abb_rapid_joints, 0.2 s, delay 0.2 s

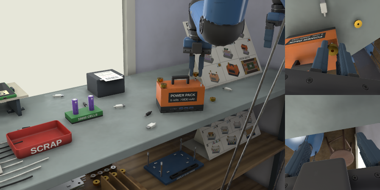R joints 40 2 113 0 -115 -40, 351 -443 189, 0 0 -100, 0 -100 0, 94. L joints -39 12 87 0 -99 167, 415 -54 118, 0 0 -100, -78 -62 0, 20. Torso joints 830. Base. Camera -272 706 417, 75 -56 -36, -60 -80 0
T_ROB_R: MoveAbsJ [40.0,2.0,112.7,0.0,-114.6,-40.0], vmax, fine, tool0;
T_ROB_R: g_MoveTo 94.0;
T_ROB_L: MoveAbsJ [-38.8,11.9,87.4,0.0,-99.2,167.3], vmax, fine, tool0;
T_ROB_L: g_MoveTo 20.1;
Set_torso [830.4];
Set_base [0.0,0.0,0.0];

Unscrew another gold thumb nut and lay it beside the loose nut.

T_ROB_L: MoveAbsJ [-39.0,12.5,88.1,0.0,-100.6,156.9], vmax, fine, tool0;
T_ROB_L: g_MoveTo 11.6;
Set_base [0.1,-0.1,0.0];
